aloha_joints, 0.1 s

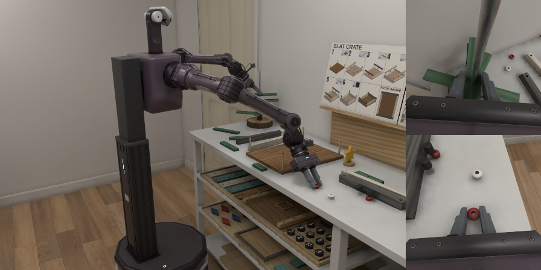R joints 57 86 -91 67 -50 -34 -11, 319 -796 17, -8 -70 -71, -99 11 0, 22. L joints 95 21 -98 68 -42 -4 -77, 734 4 209, 58 -40 -71, -57 -82 0, 29. Torso joints 728. Base. Camera -772 -1691 668, 51 80 -30, 83 -55 -4
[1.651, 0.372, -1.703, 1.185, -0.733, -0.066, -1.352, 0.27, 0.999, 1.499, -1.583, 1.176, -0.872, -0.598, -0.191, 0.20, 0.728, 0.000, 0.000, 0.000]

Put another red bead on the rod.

[1.634, 0.373, -1.709, 1.184, -0.715, -0.074, -1.358, 0.00, 0.998, 1.500, -1.583, 1.177, -0.872, -0.598, -0.190, 0.00, 0.728, 0.000, 0.000, 0.000]
